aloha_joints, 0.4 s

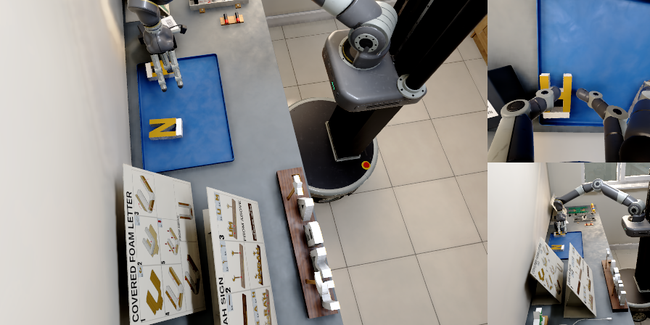R joints 34 61 38 65 -56 82 -115, 719 -168 85, -7 5 -100, -6 100 6, 27, tips 0 -26 176, 30 125 157, 0 24 178, -30 125 157. Torso joints 747. Base. Camera 562 663 1125, -6 -35 -94, -99 15 0
[0.599, 1.060, 0.658, 1.127, -0.974, 1.430, -2.009, 0.18, 0.000, -0.026, 0.176, 0.030, 0.125, 0.157, 0.000, 0.024, 0.178, -0.030, 0.125, 0.157, 0.747, 0.000, 0.000, 0.000]

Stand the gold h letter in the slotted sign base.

[0.590, 1.080, 0.646, 1.118, -0.980, 1.421, -2.015, 0.18, 0.000, -0.026, 0.176, 0.030, 0.125, 0.157, 0.000, 0.024, 0.178, -0.030, 0.124, 0.158, 0.747, 0.000, 0.000, 0.000]
